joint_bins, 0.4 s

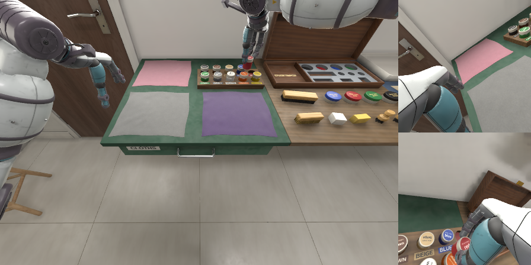R joints 141 36 -105 87 -114 84 -90, 911 -203 923, -2 0 -100, 80 -60 -1, 29, tips 21 28 153, 30 75 155, 6 78 155. L joints 71 47 -12 123 46 -102 32, 698 321 896, 0 0 -100, -100 0 0, 119, tips 21 13 152, 30 -130 154, 6 -130 154. Torso joints 279. Base. Camera 254 1 1221, 62 1 -79, 2 -100 0

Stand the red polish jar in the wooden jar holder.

121 128 128 103 126 114 108 30 128 128 128 128 128 128 128 128 128 128 128 128 128 128 128 128 255 128 128 128 128 128 128 128 128 128 128 128 128 128
